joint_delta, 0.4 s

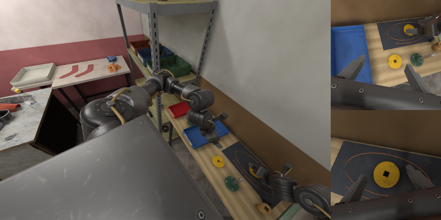R joints 69 20 -103 87 -35 -42 -60, 620 -84 867, 57 18 -80, 31 -95 0, 90. L joints 69 42 -80 133 -71 -43 -46, 480 158 1009, 51 -32 -80, -54 -84 0, 90. Torso joints 837. Base. Camera 95 66 1533, 38 57 -73, 83 -55 0

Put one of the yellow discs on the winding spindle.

R492494494483518501491500 L500500500500501500499500 B500500500
